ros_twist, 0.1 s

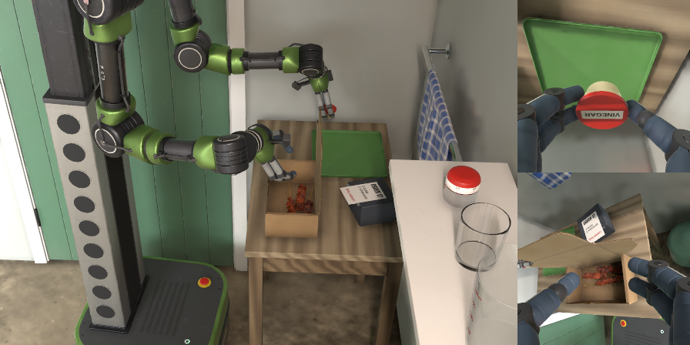R 470 -184 317, 52 45 -72, 10 -87 -48, 50, tips 0 -34 146, 12 33 147, -12 33 147. L 541 319 157, 29 3 -96, -11 99 0, 41, tips 0 29 145, 12 -28 146, -12 -29 147. Base. Camera 608 -1560 1357, -12 78 -61, 99 15 0

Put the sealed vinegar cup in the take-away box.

right_twist: {linear: {x: 0.000, y: 0.000, z: 0.000}, angular: {x: 0.00, y: 0.00, z: 0.00}}
right_gripper: {position: 0.050}
right_thumb: {thumb_x: 0.000, thumb_y: 0.000, thumb_z: 0.000}
right_index: {index_x: 0.000, index_y: 0.000, index_z: 0.000}
right_middle: {middle_x: 0.000, middle_y: 0.000, middle_z: 0.000}
left_twist: {linear: {x: -0.095, y: -0.036, z: -0.025}, angular: {x: 0.00, y: 0.00, z: 0.00}}
left_gripper: {position: 0.026}
left_thumb: {thumb_x: 0.000, thumb_y: 0.000, thumb_z: 0.000}
left_index: {index_x: 0.000, index_y: 0.000, index_z: 0.000}
left_middle: {middle_x: 0.000, middle_y: 0.000, middle_z: 0.000}
cmd_vel: {linear: {x: 0.000, y: 0.000}, angular: {z: 0.00}}
